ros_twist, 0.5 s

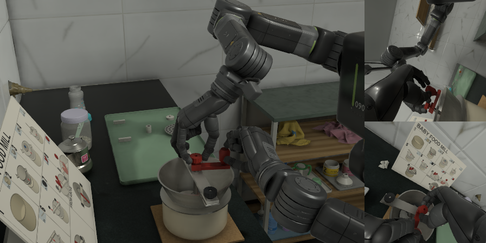R 518 20 173, 0 1 -100, 99 -15 0, 18, tips 14 30 124, 23 64 125, 6 64 125, -10 42 56, -22 42 51. L 451 45 184, 41 -80 -44, 39 59 -71, 14, tips 15 -32 125, 23 -61 125, 6 -61 125, -10 -40 65, -21 -39 59. Base. Camera 739 738 589, -23 -88 -41, -97 26 -1

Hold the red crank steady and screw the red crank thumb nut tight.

right_twist: {linear: {x: 0.001, y: -0.001, z: -0.001}, angular: {x: -0.01, y: 0.00, z: -1.95}}
right_gripper: {position: 0.004}
right_thumb: {thumb_x: 0.000, thumb_y: 0.000, thumb_z: 0.000}
right_index: {index_x: 0.000, index_y: 0.000, index_z: 0.000}
right_middle: {middle_x: 0.000, middle_y: 0.000, middle_z: 0.000}
right_ring: {ring_x: 0.000, ring_y: 0.000, ring_z: 0.000}
right_little: {little_x: 0.000, little_y: 0.000, little_z: 0.000}
left_twist: {linear: {x: 0.000, y: 0.001, z: 0.000}, angular: {x: 0.00, y: 0.00, z: 0.00}}
left_gripper: {position: 0.014}
left_thumb: {thumb_x: 0.000, thumb_y: 0.000, thumb_z: 0.000}
left_index: {index_x: 0.000, index_y: 0.000, index_z: 0.000}
left_middle: {middle_x: 0.000, middle_y: 0.000, middle_z: 0.000}
left_ring: {ring_x: 0.000, ring_y: 0.000, ring_z: 0.000}
left_little: {little_x: 0.000, little_y: 0.000, little_z: 0.000}
cmd_vel: {linear: {x: 0.000, y: 0.000}, angular: {z: 0.000}}
